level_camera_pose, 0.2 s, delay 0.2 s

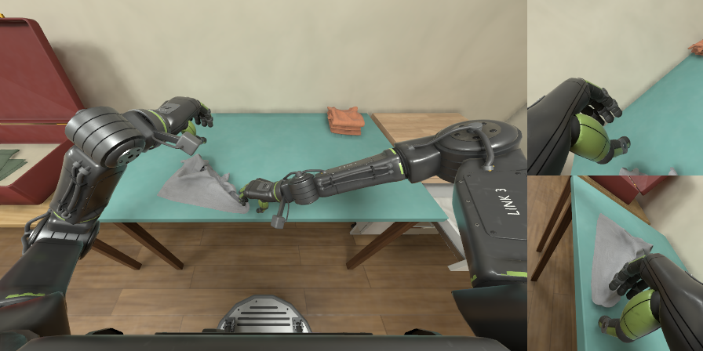R -40 507 318, -21 97 11, -87 -24 44, 38, tips 15 20 124, 21 74 125, 4 74 125, -12 74 122, -28 77 110. L -149 257 382, 13 85 51, -21 53 -82, 29, tips 15 -25 125, 21 -69 125, 4 -69 125, -12 -69 121, -28 -71 109. Base. Head 0 48. Camera 1365, 0 74 67, 100 0 0
R490627330479597511413476544038t500500500i500500500m500500500r500500500l500500500 L463564345513585551479553418029t500500500i500500500m500500500r500500500l500500500 B500500500 E500500

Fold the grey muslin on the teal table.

R489629330482598509413480544038 Lt500501500i500500501
